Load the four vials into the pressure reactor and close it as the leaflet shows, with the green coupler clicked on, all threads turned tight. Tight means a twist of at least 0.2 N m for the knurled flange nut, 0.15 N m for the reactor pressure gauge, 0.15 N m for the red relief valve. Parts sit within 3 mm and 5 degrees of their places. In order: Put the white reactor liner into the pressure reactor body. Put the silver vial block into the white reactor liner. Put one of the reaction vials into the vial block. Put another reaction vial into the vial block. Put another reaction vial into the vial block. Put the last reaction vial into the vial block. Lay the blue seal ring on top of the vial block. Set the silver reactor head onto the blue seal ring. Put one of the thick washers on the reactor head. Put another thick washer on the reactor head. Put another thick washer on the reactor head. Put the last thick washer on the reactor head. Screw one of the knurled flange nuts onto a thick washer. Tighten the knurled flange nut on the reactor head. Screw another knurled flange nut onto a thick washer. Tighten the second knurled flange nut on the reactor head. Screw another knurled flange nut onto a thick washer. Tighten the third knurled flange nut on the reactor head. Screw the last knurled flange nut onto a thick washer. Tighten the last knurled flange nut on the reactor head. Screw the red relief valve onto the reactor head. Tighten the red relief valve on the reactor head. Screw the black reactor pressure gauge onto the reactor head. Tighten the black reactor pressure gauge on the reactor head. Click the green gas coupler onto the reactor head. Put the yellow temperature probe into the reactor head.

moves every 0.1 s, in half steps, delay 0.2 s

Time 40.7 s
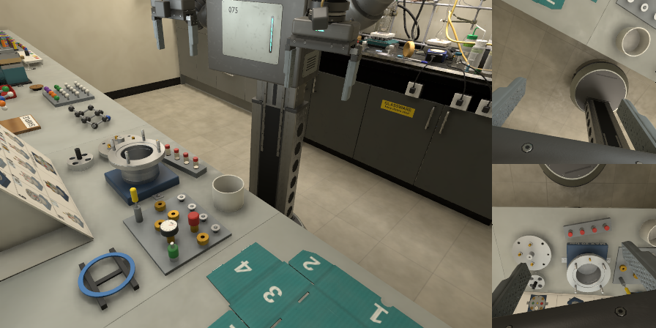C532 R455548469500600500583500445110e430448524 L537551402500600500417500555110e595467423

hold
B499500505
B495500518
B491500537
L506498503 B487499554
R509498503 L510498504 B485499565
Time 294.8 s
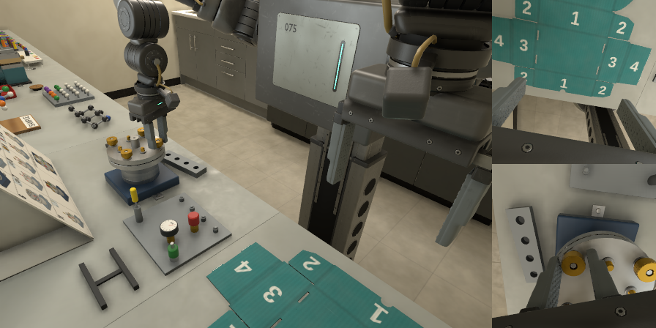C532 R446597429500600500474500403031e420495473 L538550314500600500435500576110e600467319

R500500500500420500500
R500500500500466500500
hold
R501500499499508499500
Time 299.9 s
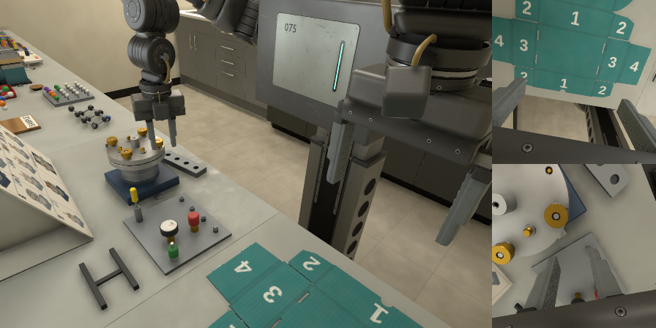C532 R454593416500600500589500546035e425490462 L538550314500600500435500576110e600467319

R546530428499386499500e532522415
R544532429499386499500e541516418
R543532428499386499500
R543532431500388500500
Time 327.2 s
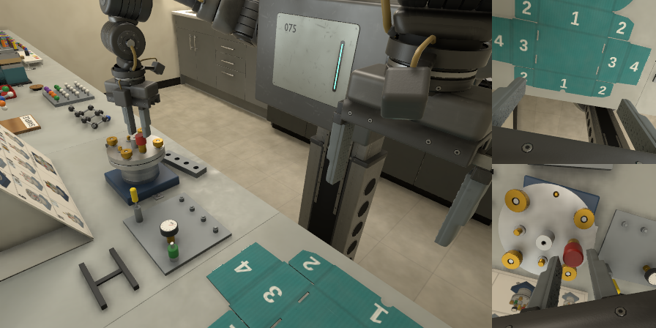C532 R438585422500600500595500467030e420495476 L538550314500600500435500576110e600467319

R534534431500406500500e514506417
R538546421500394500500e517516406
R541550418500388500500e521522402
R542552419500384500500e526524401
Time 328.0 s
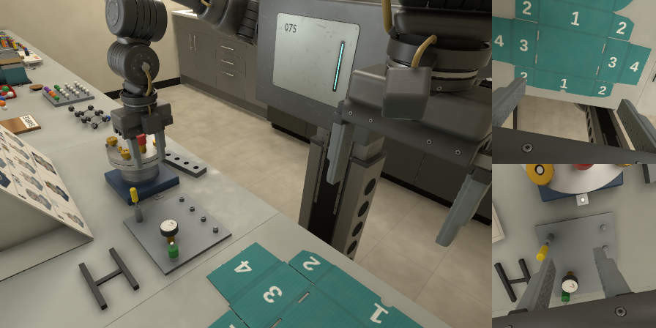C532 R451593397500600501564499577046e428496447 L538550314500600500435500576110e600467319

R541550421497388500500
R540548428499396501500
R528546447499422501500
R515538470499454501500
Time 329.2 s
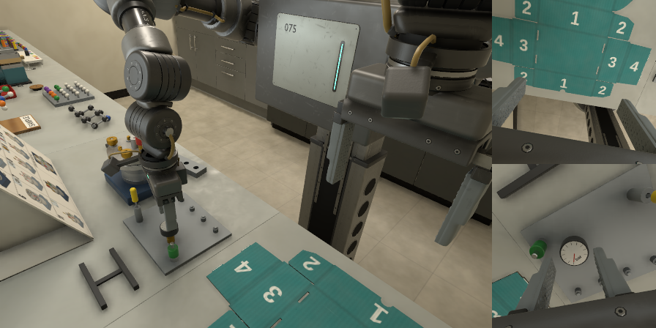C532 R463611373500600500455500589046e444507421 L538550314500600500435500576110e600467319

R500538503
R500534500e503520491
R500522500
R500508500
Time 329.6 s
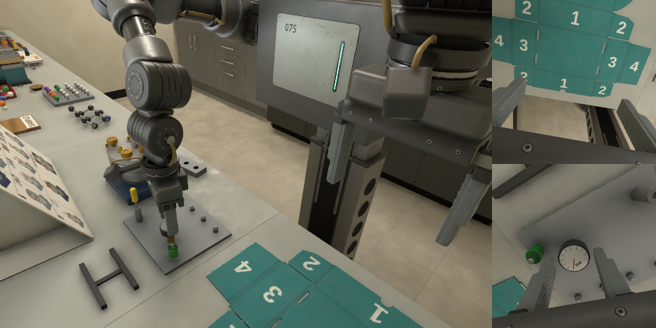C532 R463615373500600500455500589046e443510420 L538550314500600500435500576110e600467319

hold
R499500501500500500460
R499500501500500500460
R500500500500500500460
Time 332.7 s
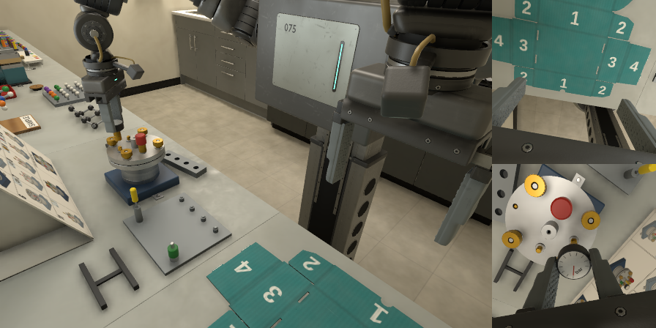C532 R423584423500600500496500400036e423489479 L538550314500600500435500576110e600467319

hold
hold
hold
R500508500
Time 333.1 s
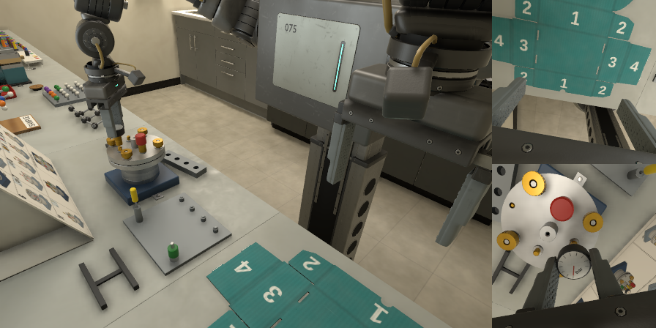C532 R423586423500600500497500400036e421491479 L538550314500600500435500576110e600467319

R500514500
R501516501
R500514500
hold
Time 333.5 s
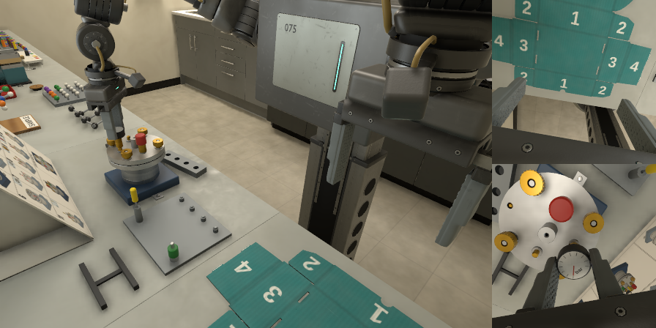C532 R423588423500600500497500400036e421492479 L538551314500600500435500576110e600467319

hold
hold
R501502501500550500500
R501502501500598500500
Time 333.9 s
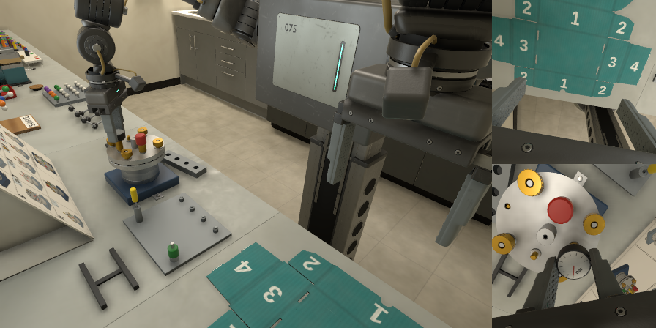C532 R423589423500600500497500400036e421493478 L538550314500600500435500576110e600467319

R501502501500628500500e494512503
R501502501500628500500
R501502501500632500500
R501502501500630500500
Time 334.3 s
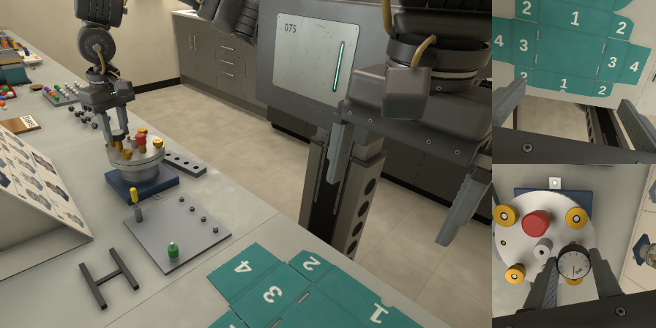C532 R423589423500600500429500430036e420495479 L538550314500600500435500576110e600467319

R501502501500630500500e496510502
R501502501500630500500
R501502501501630499500
R501502501501630499500
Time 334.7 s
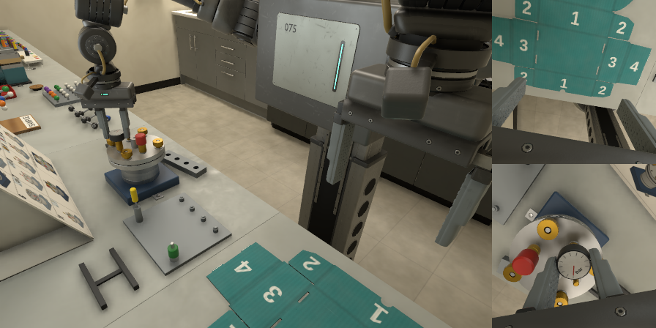C532 R424589423500600500400500501036e419497480 L538550314500600500435500576110e600467319

R501502501501630499500e497510500
R501502501501630499500
R501502501501632499500
R501502501500632500500e500498500
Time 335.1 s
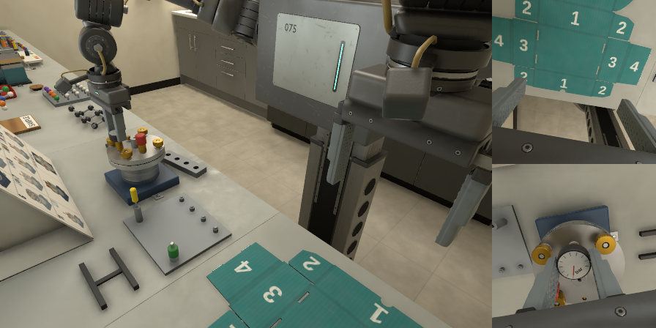C532 R424589423499600500447500585036e418500480 L538551314500600500435500576110e600467319

R501502501499628499500e504488496
R500502500499630499500
R500502500499630499500
R500502500499630499500e497510503
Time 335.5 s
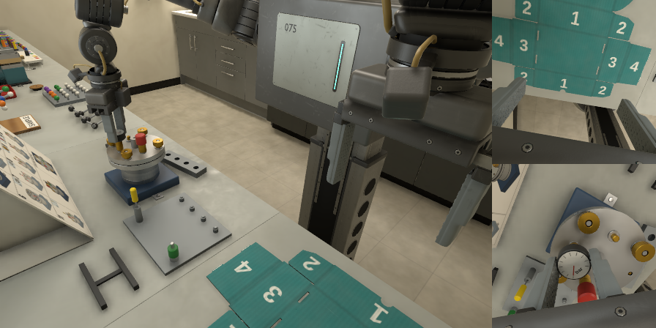C532 R424589423499600500522500598036e418499480 L538550314500600500435500576110e600467319

R500502500499632499500e503494500
R500502500499632499500e504490498
R500502500500630500500
R500502500500630500500
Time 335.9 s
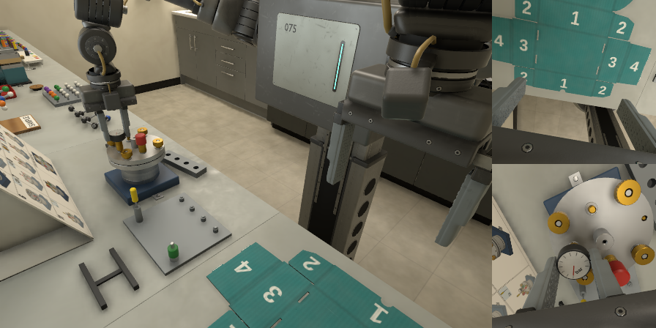C532 R424589422500600500590500543036e418500480 L538550314500600500435500576110e600467319

R499502501499630499500e496512504
R499502501500622500510
R501502501500582500507
hold
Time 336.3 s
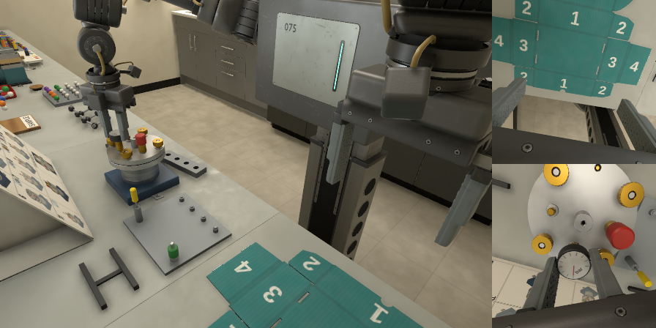C532 R424589422500600500590500457036e417501480 L538550314500600500435500576110e600467319

hold
R500498500500492500500
R500498500500452500500
R500498500500404500500e504490498
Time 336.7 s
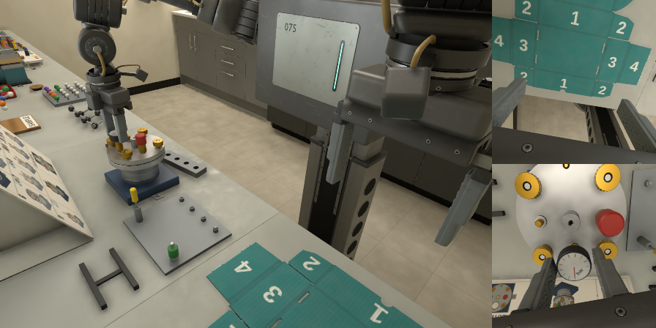C532 R424590423500600500578500437043e417502480 L538550314500600500435500576110e600467319

R500500500500376500500
R500500500500370500500e504486501
R500500500500372500500
R500500500500370500500e506484500
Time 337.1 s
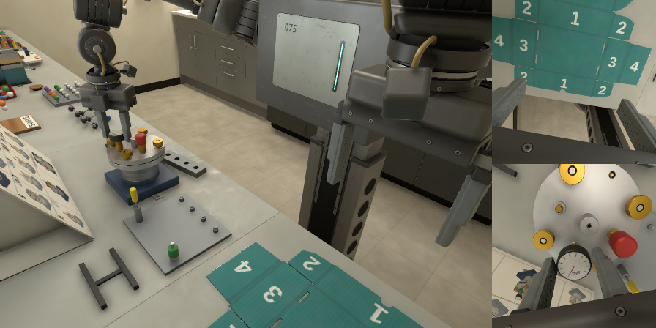C532 R424590423500600500600500507043e418500480 L538550314500600500435500576110e600467319

R500500500500370500500
R500500500500370500500
R500500500500370500500e504486498
R500500500499370499500
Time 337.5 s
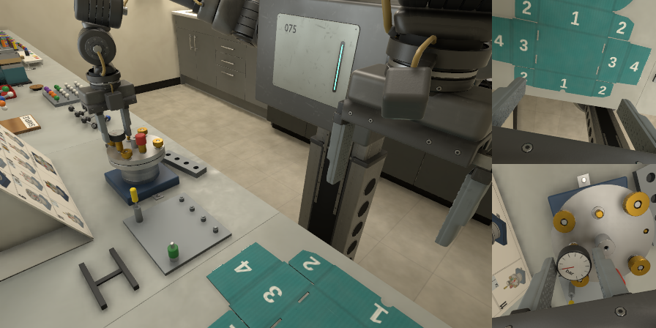C532 R424590423500600500557500582043e419497479 L538550314500600500435500576110e600467319

R501498501500370500500
R501500501499370501500e507486498
R500500500499370501500e503492500
R500500500500372500500e497506503
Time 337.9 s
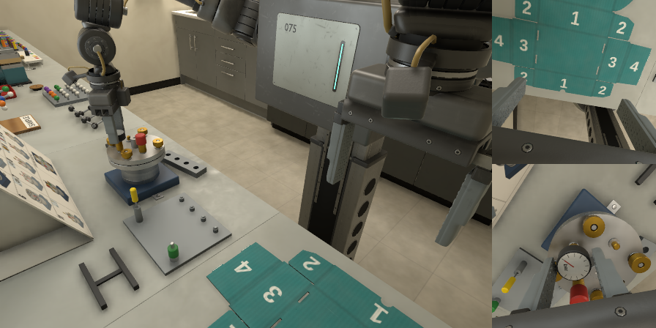C532 R424590423500600500471500596043e420495479 L538551314500600500435500576110e600467319

R500500500500370500500
R500500500500370500500
R500498500500370500500
R501500501500370500500e499502501
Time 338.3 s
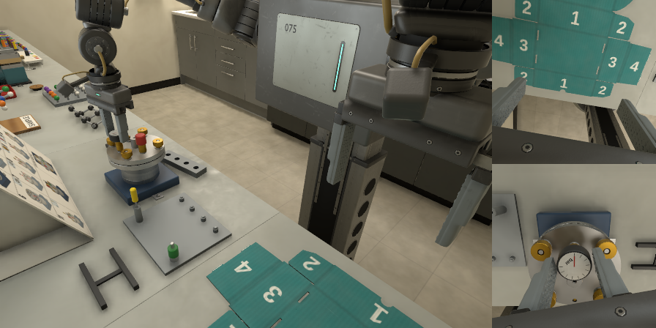C532 R424590423500600500407500537043e420495479 L538551314500600500435500576110e600467319

R501500501500370500500
R501500501500370500500
R499500501500370500500
R500500500500378500460
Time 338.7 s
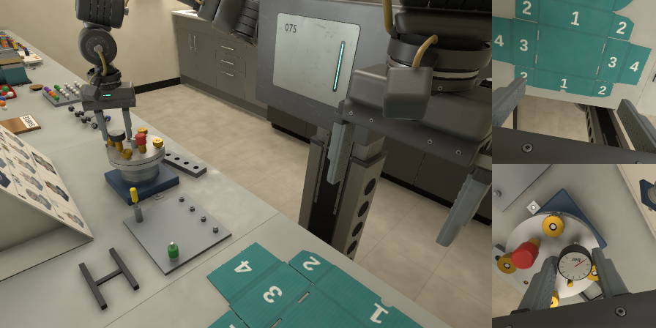C532 R424590423500600500413500451043e420495479 L538550314500600500435500576110e600467319

R500500500500420500460
R500500500500468500460
R501500501500494500463
R501500501500508500500
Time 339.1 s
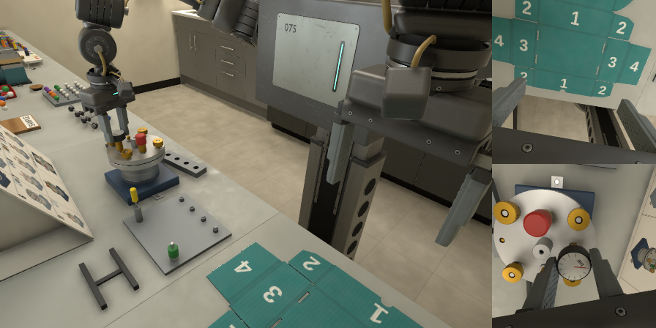C532 R424590423500600500454500411036e420494479 L538551314500600500435500576110e600467319

R501500501500550500500
R501500501500596500500e497506503
R501500501500624500500
R501500501500630500500
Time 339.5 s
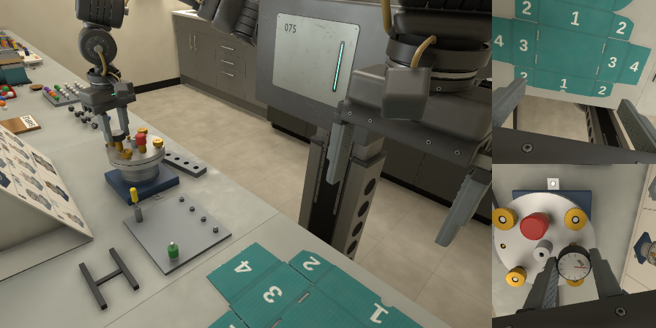C532 R424590423500600500429500430036e420495479 L538551314500600500435500576110e600467319

R501500501500628500500e494510503
R501500501500630500500
R501500501500630500500
R501500501499630499500e496512504
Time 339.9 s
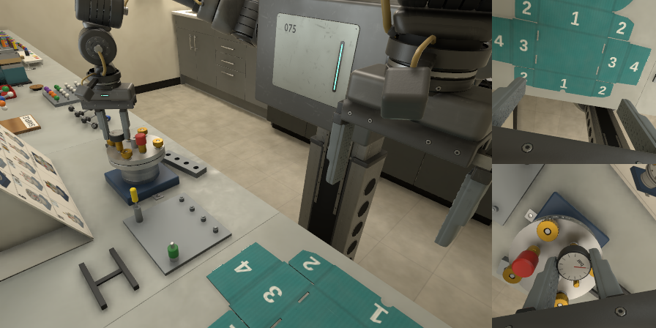C532 R424590423499600500401499512036e419497479 L538550314500600500435500576110e600467319

R501500501499630499500
R501500501500630500500
R501500501500630500500
R501500501499630499500e496510504
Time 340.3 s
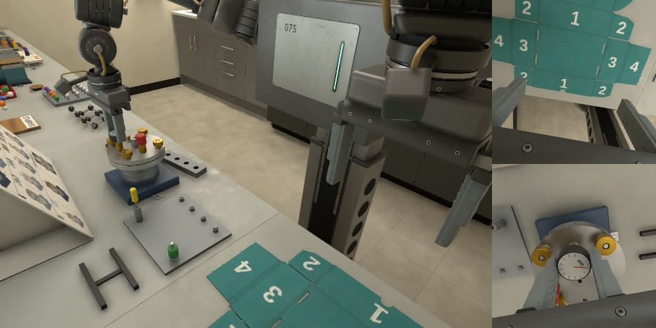C532 R424590423500600500438500578036e418499480 L538551314500600500435500576110e600467319

R501500501500630500500e500496503
R501500501500628500500e504488498
R501500501500630500500
R501500501500630500500e499504501
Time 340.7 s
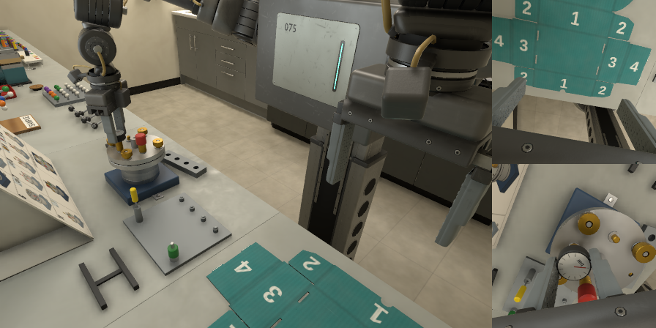C532 R424590423500600500522500597036e417500480 L538551314500600500435500576110e600467319

R501500501500630500500
R501500501500630500500e501496501
R501500501500632500500e503490500
R501500501500630500500
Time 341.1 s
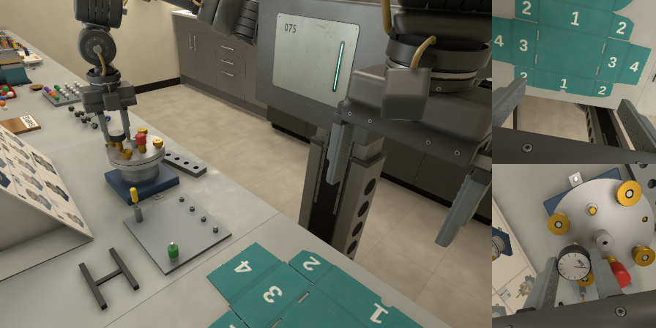C532 R424590423500600500590500543036e417501480 L538551314500600500435500576110e600467319

R501500501500630500500e497506503
R501500501500622500500
R501500501500580500500
hold
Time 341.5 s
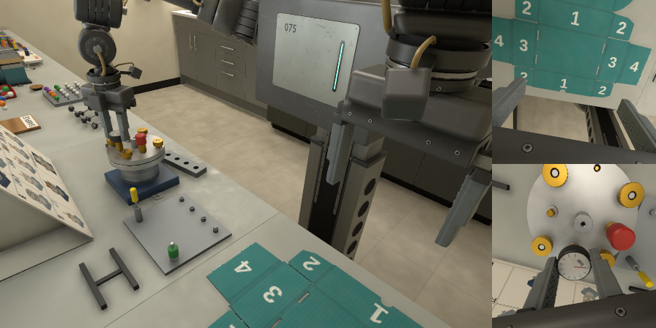C532 R424590423500600500590500457036e417500480 L538551314500600500435500576110e600467319

hold
hold
R501500501500500500510
R501500501500500500507
hold
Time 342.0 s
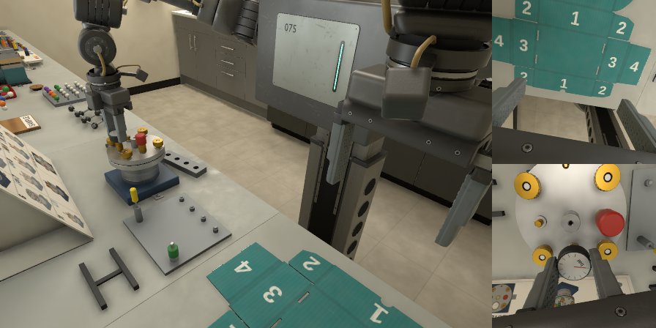C532 R424590423500600500577500436036e417501480 L538551314500600500435500576110e600467319

hold
R500500500500472500500
R500500500500426500500e504488498
R500498500500388500500
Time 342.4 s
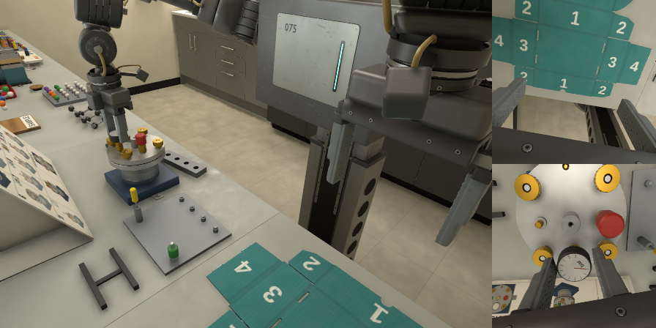C532 R424590423500600500577500437043e417501480 L538550314500600500435500576110e600467319

R500498500500372500500
R500500500500370500500e504488498
R500500500500372500500
R500500500500370500500
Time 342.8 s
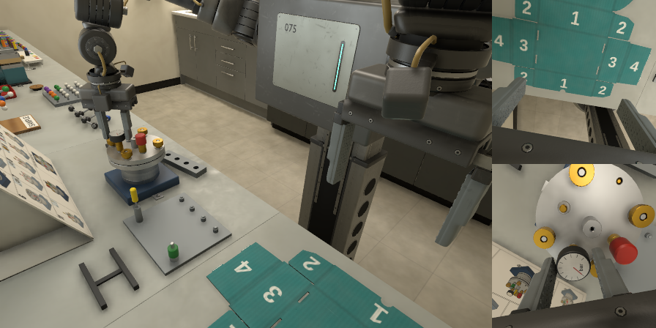C532 R424590423500600500598500518043e418499480 L538550314500600500435500576110e600467319

R500500500500370500500e504486498
R500500500499370501500
R500498500499372501500
R500500500500370500500e506488497
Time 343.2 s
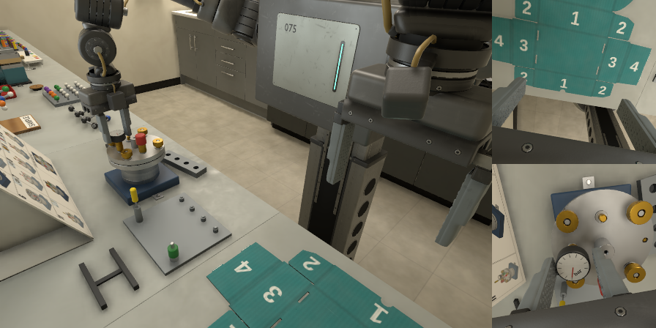C532 R424590423500600500557500582043e419497479 L538550314500600500435500576110e600467319

R500500500500368500500
R500500500500370500500e499502501
R500500500500370500500
R500500500500370500500
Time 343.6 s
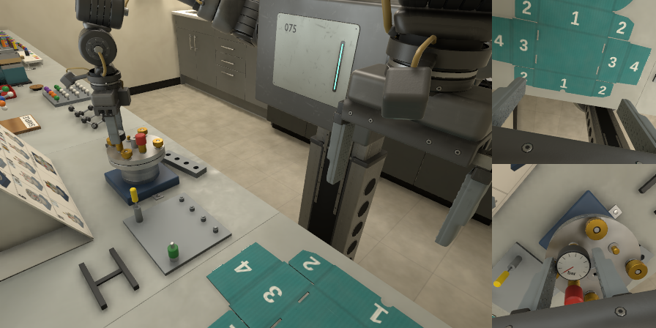C532 R424590423500600500461500592043e420495479 L538550314500600500435500576110e600467319

R500500500500370500500
R500498500500370500500
R500498500500370500500e497506503
R500500500500370500500
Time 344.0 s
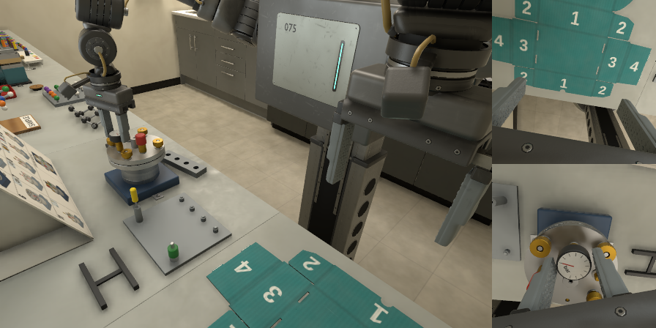C532 R424590423500600500404500527043e420495478 L538550314500600500435500576110e600467319

R501502501500370500500
R500500500500370500500
R500498500500370500500
R500498500500398500460e497506503
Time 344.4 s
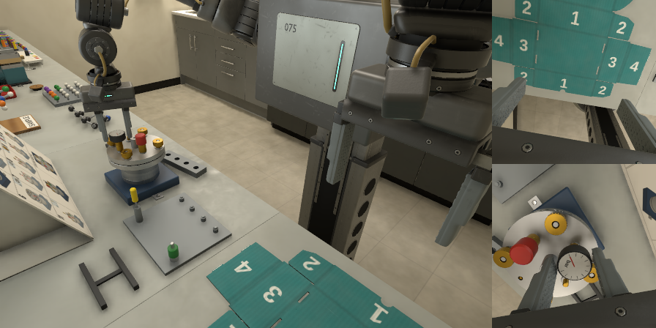C532 R424590423500600500413500451043e419495479 L538550314500600500435500576110e600467319

R500500500500446500460
R499502501500482500461
R500502503
R500502503500528500500
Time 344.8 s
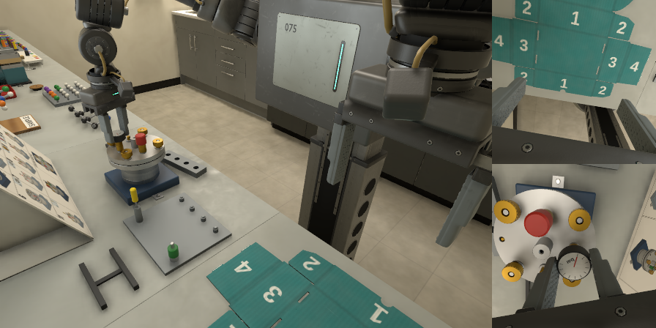C532 R424590422500600500454500411036e419496479 L538551314500600500435500576110e600467319

R500502503500576500500
R500502503500614500500
R500502503499628499500e496510504
R500502503499632499500
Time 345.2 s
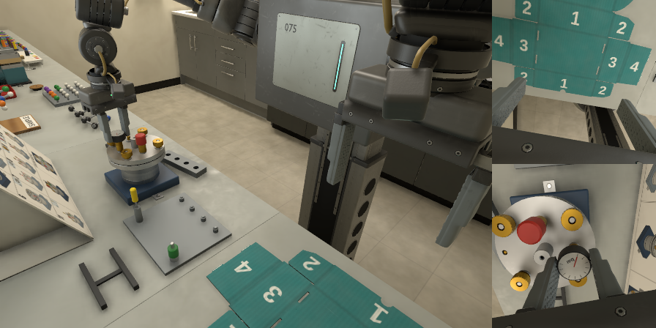C532 R424590422499600500422500438036e419497479 L538551314500600500435500576110e600467319

R500502503500632500500
R500502503500632500500
R500502503500632500500e496512504
R500502503500632500500
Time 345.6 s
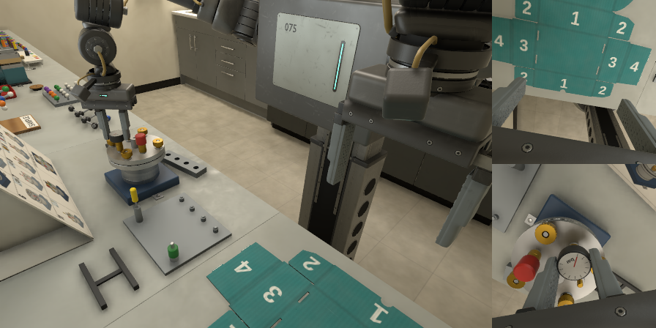C532 R424590422500600500402500521036e418500480 L538551314500600500435500576110e600467319

R501502501500630500500e499502501
R503502503500632500500e503490500
R503502503500632500500
R503502503500632500500e499504501
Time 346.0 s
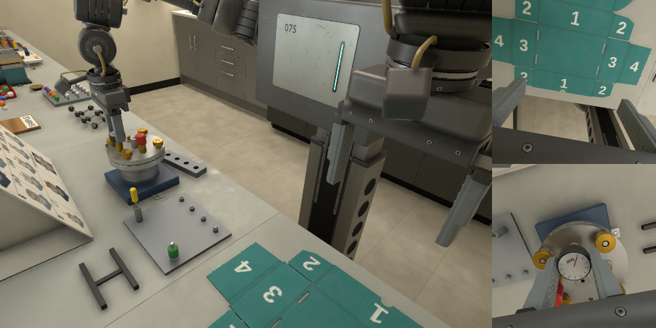C532 R423590422500600500456500590036e418500480 L538550314500600500435500576110e600467319

R501502501499632499500
R501502501499632499500e500498500
R501502501500630500500e503492497
R501502501500630500500
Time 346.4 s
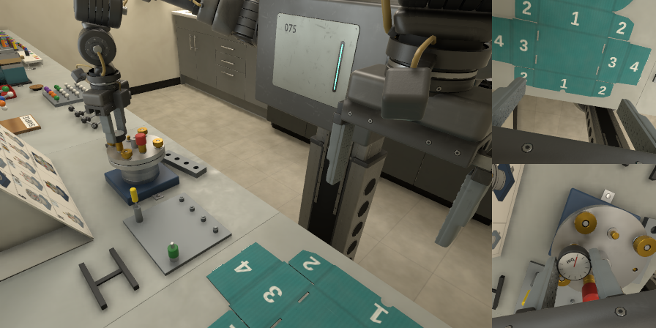C532 R423590423500600500533500594036e417501480 L538551314500600500435500576110e600467319

R501502501499632499500e499506504
R501502501500630500500
R501502501500632500500e499502501
R501502501500632500500e501494501
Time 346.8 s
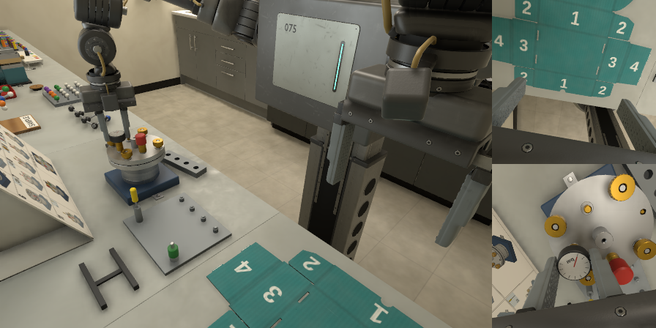C532 R424590423500600500597500523036e417500480 L538551314500600500435500576110e600467319

R500502500500632500500
R500502500500604500510e500500500
R500502500500556500507
hold
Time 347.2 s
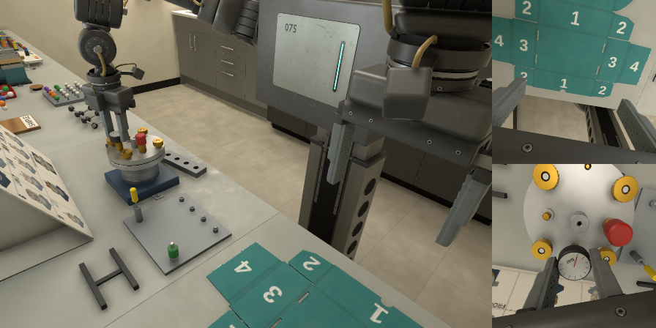C532 R424590423500600500581500442036e418500480 L538551314500600500435500576110e600467319

R500500500
R500498500500472500500
R500498500500424500500
R500500500500386500500e503490500
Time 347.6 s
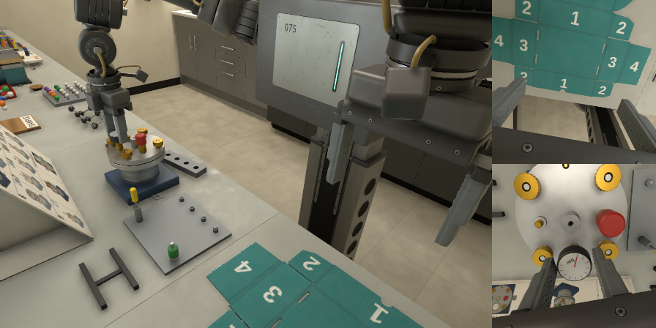C532 R424590423500600500580500440043e418500480 L538551314500600500435500576110e600467319

R500500500500374500500
R500500500500370500500
R500500500500370500500e504486498
R501500501500370500500
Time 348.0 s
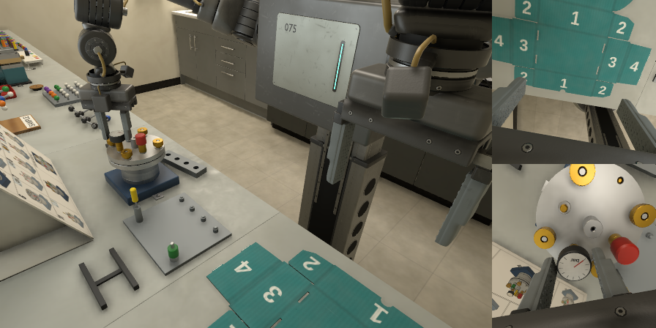C532 R424590423500600500600500507043e418499479 L538550314500600500435500576110e600467319

R501500501500372500500
R500500500500372500500e506486500
R500500500500370500500
R500498500500368500500
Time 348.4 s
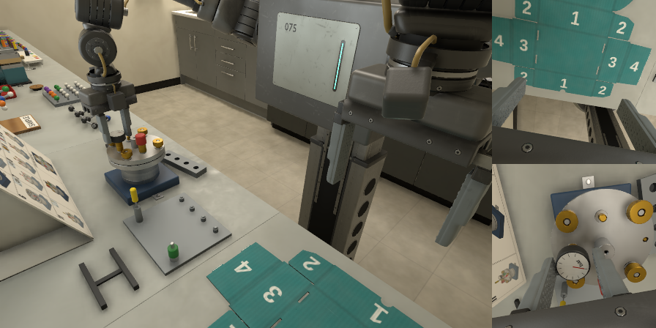C532 R424590423500600501557500582043e419497479 L538550314500600500435500576110e600467319

R500498500500368500500e496506504
R500500500499370499500
R500502500499372499500
R500500500500372500500e506488497
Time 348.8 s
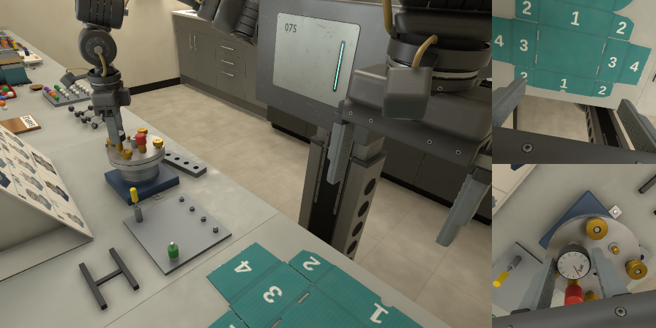C532 R424590423500600500460500592043e419496479 L538550314500600500435500576110e600467319

R500500500499372501500e501500499
R501498499499370501500
R501500501500368500500
R499500501500370500500
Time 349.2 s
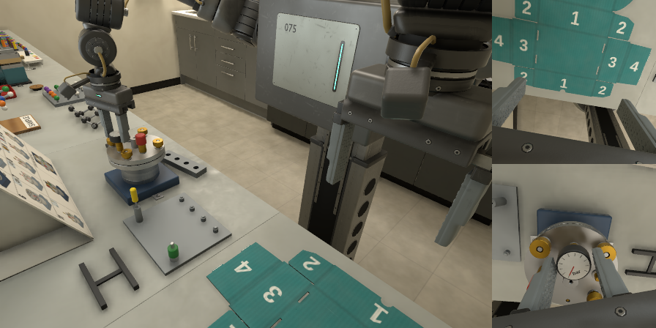C532 R424590423500600500404500527043e419496479 L538551314500600500435500576110e600467319

R500500500500372500500e499504501
R500500500500370500500
R500500500500368500500
R500500500500396500500
